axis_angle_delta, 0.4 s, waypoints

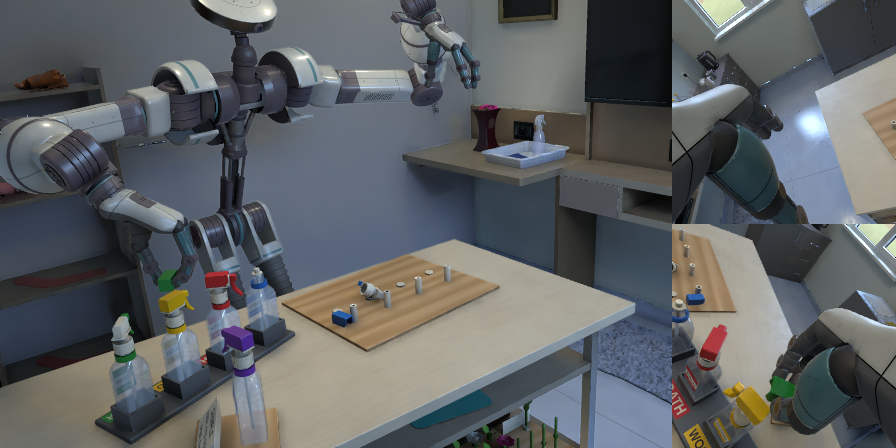R 655 -611 255, 0 0 -100, 78 63 0, 18, tips 21 39 152, 33 76 153, 8 79 154. L 544 365 467, 0 0 -100, -100 0 0, 119, tips 21 14 152, 30 -130 154, 6 -130 154. Base. Camera 1637 -1058 656, -72 63 -31, 68 73 -9

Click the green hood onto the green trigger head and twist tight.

right position: -0.1 -8.9 -1.3; rotation: -0.12 0.05 0.99 7.0; gripper: 0.3; thumb: 0.0 2.7 -0.9; index: -0.2 -1.2 -0.4; middle: -0.1 -1.5 -0.6
left position: 0.0 0.0 0.0
base: 0.0 0.0 0.0
